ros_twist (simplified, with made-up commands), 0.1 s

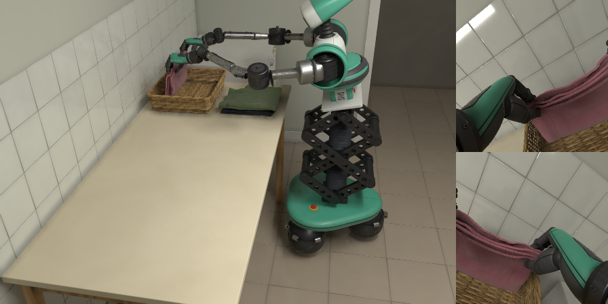R 827 -122 197, 52 16 -84, 85 0 53, 7, tips 15 30 126, 22 53 126, 4 52 126, -13 47 122, -27 49 110. L 829 83 200, 52 -14 -84, -85 0 -53, 8, tips 15 -27 127, 23 -49 125, 4 -50 126, -13 -48 122, -28 -49 110. Base. Camera 51 2189 1046, 20 -83 -52, -98 -21 -4

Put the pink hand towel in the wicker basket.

right_twist: {linear: {x: 0.062, y: -0.002, z: -0.024}, angular: {x: 0.00, y: 0.00, z: 0.00}}
right_gripper: {position: 0.000}
right_thumb: {thumb_x: 0.000, thumb_y: 0.000, thumb_z: 0.000}
right_index: {index_x: 0.000, index_y: 0.000, index_z: 0.000}
right_middle: {middle_x: 0.000, middle_y: 0.000, middle_z: 0.000}
right_ring: {ring_x: 0.000, ring_y: 0.000, ring_z: 0.000}
right_little: {little_x: 0.000, little_y: 0.000, little_z: 0.000}
left_twist: {linear: {x: 0.062, y: 0.001, z: -0.029}, angular: {x: 0.00, y: 0.00, z: 0.00}}
left_gripper: {position: 0.000}
left_thumb: {thumb_x: 0.000, thumb_y: 0.000, thumb_z: 0.000}
left_index: {index_x: 0.000, index_y: 0.000, index_z: 0.000}
left_middle: {middle_x: 0.000, middle_y: 0.000, middle_z: 0.000}
left_ring: {ring_x: 0.000, ring_y: 0.000, ring_z: 0.000}
left_little: {little_x: 0.000, little_y: 0.000, little_z: 0.000}
cmd_vel: {linear: {x: 0.000, y: 0.000}, angular: {z: 0.00}}
